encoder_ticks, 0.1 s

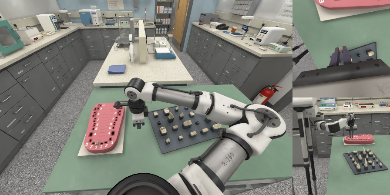R joints 66 98 -80 135 103 -91 -24, 571 13 142, 1 -1 -100, 100 8 1, 12. Torso joints 670. Base. Head -3 42. Camera 253 -5 609, 74 -5 -67, -6 -100 0
2804,3167,1143,3589,3217,1007,1769,12,670,0,0,2048,2008,2526

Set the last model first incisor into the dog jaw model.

2678,3192,1135,3599,3230,1038,1922,0,670,0,0,2048,2009,2526
